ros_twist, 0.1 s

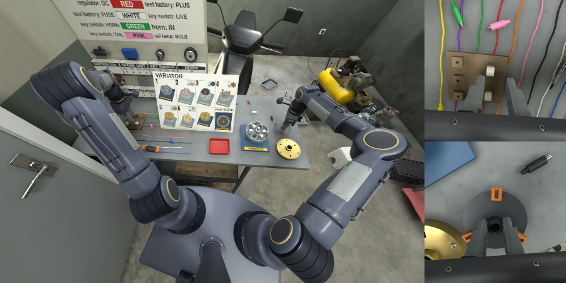R 620 -225 43, 0 0 -100, 99 -17 0, 20. L 403 583 93, 0 0 -100, -95 -31 0, 28. Base. Head 17 59. Camera 39 21 676, 50 15 -85, 29 -96 0

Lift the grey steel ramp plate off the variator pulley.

right_twist: {linear: {x: 0.002, y: -0.008, z: -0.039}, angular: {x: 0.00, y: 0.00, z: 0.00}}
right_gripper: {position: 0.014}
left_twist: {linear: {x: 0.000, y: 0.000, z: 0.000}, angular: {x: 0.00, y: 0.00, z: 0.00}}
left_gripper: {position: 0.028}
cmd_vel: {linear: {x: 0.000, y: 0.000}, angular: {z: 0.00}}
head: {pan: 0.00, tilt: 0.00}
